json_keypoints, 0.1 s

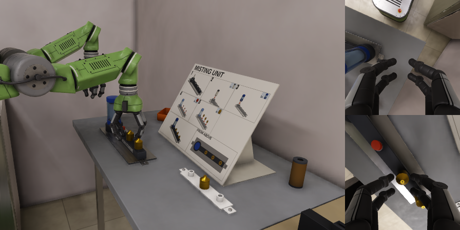R 510 -38 54, 0 1 -100, 82 -57 0, 34, tips 18 -25 146, 18 25 146, -18 25 147, -18 -26 146. L 472 302 130, 0 0 -100, -36 93 0, 25, tips 19 20 146, 18 -21 147, -18 -20 147, -18 20 146. Base. Camera 203 -899 418, 46 84 -30, 88 -47 4
{"right": {"points": [509.8, -38.5, 174.5, 487.9, -22.5, 54.5, 532.4, -53.2, 54.4], "thumb": [18.4, -25.0, 146.3], "index": [18.4, 25.0, 146.4], "middle": [-18.4, 25.3, 146.7], "ring": [-18.4, -25.6, 146.1]}, "left": {"points": [471.4, 302.1, 250.1, 463.5, 322.9, 130.0, 479.8, 281.1, 130.1], "thumb": [18.7, 20.1, 146.2], "index": [18.4, -20.7, 146.7], "middle": [-18.4, -20.2, 146.5], "ring": [-18.4, 20.2, 146.2]}, "base": [0.0, 0.0, 0.000]}

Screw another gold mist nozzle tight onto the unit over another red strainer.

{"right": {"points": [511.0, -40.7, 174.0, 491.0, -29.2, 54.0, 530.9, -51.4, 53.9], "thumb": [18.4, -20.9, 146.3], "index": [18.4, 20.1, 146.4], "middle": [-18.4, 20.2, 146.7], "ring": [-18.4, -21.6, 146.1]}, "left": {"points": [471.7, 302.3, 249.9, 463.8, 323.1, 129.9, 480.1, 281.3, 129.9], "thumb": [18.7, 20.2, 146.2], "index": [18.4, -19.8, 146.7], "middle": [-18.4, -19.9, 146.6], "ring": [-18.4, 19.4, 146.6]}}
